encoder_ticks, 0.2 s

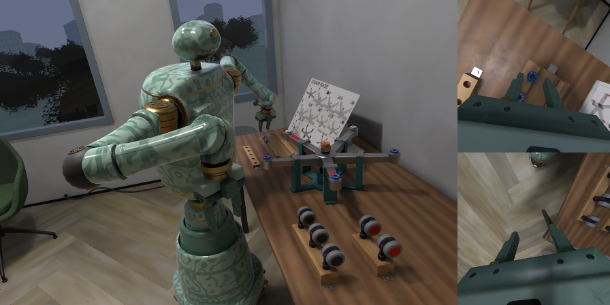R joints 86 89 -68 118 -127 122 -169, 370 -442 300, 0 0 -100, 42 91 0, 63. L joints 80 119 -122 101 87 -62 -28, 54 668 74, -26 21 -94, 61 80 0, 41. Torso joints 300. Base. Camera 684 -954 737, -44 80 -41, 90 42 -13
3024,3065,1280,3387,598,3436,131,63,2958,3407,660,3192,3039,1343,1726,41,300,0,0,2048

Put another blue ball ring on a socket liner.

3025,3065,1280,3388,597,3436,130,63,2971,3382,617,3167,3019,1382,1729,41,300,0,0,2048
